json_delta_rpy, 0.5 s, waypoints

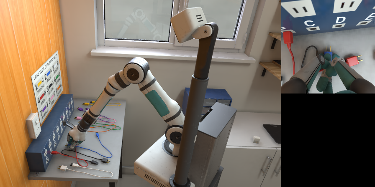R 630 231 19, 46 28 -84, -28 -85 -44, 18, tips 0 24 108, -22 9 82, 12 14 146, 4 -8 129, -17 -7 146. Base. Camera -285 825 944, 51 -71 -48, -80 -60 5

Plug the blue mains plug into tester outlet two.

{"arm": {"position": {"x": -0.1, "y": 0.0, "z": 0.1}, "grip": 0.09, "thumb": {"thumb_x": 0.0, "thumb_y": 4.5, "thumb_z": -7.9}, "index": {"index_x": 2.8, "index_y": -2.3, "index_z": 12.0}, "middle": {"middle_x": -13.3, "middle_y": -16.0, "middle_z": -12.6}, "ring": {"ring_x": 4.7, "ring_y": -4.1, "ring_z": -6.7}, "little": {"little_x": 19.7, "little_y": 11.0, "little_z": -13.8}}, "base": {"forward": 0.1, "left": -0.1, "turn_left": 0.0}}
